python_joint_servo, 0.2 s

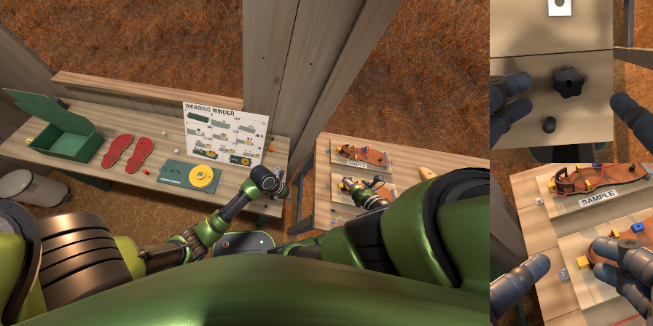R joints 76 -20 135 -117 103 -130, 320 -480 992, 65 -41 -65, -53 -85 0, 34, tips 0 -26 145, 12 25 146, -12 25 146. L joints -52 2 106 32 -82 115, 327 -164 869, 16 -8 -98, -43 -90 0, 63, tips 0 41 146, 12 -40 147, -12 -39 147. Torso joints 649. Base. Head -4 62. Camera 96 -6 1636, 47 -3 -88, -7 -100 0
right.servo_j([1.327, -0.344, 2.355, -2.037, 1.806, -2.270])
right.gripper.move(0.034)
right.move_thumb(0.000, -0.026, 0.145)
right.move_index(0.012, 0.025, 0.146)
right.move_middle(-0.012, 0.025, 0.146)
left.servo_j([-0.899, 0.035, 1.855, 0.552, -1.424, 2.010])
left.gripper.move(0.063)
left.move_thumb(0.000, 0.041, 0.146)
left.move_index(0.012, -0.040, 0.147)
left.move_middle(-0.012, -0.039, 0.147)
torso.move(0.649)
base.move(0.000, 0.000, 0.000)
head.move(-0.065, 1.081)

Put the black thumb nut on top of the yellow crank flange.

right.move_thumb(0.000, -0.026, 0.146)
right.move_middle(-0.012, 0.026, 0.146)
left.servo_j([-0.895, 0.040, 1.843, 0.559, -1.430, 2.012])
left.gripper.move(0.062)
left.move_thumb(0.000, 0.038, 0.146)
left.move_index(0.012, -0.037, 0.147)
left.move_middle(-0.012, -0.037, 0.147)
